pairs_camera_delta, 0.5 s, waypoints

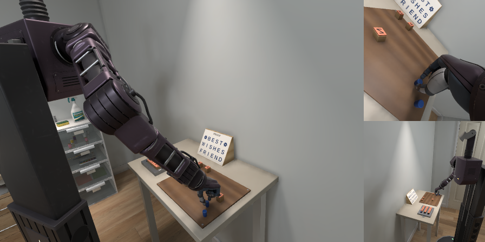R 89 275 634, 11 95 30, 73 -29 62, 7, tips 13 24 104, 14 51 106, 5 36 62, -8 34 56, -18 32 50. Base. Camera 491, -11 -95 -30

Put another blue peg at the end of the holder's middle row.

position x=+1 y=+5 z=+2 grip=-7 thumb thumb_x=+0 thumb_y=+8 thumb_z=-2 index index_x=+1 index_y=-9 index_z=-3 middle middle_x=+0 middle_y=+0 middle_z=-2 ring ring_x=+0 ring_y=+0 ring_z=-3 little little_x=+1 little_y=+1 little_z=-2 | base forward=+0 left=+0 turn_left=+0.0
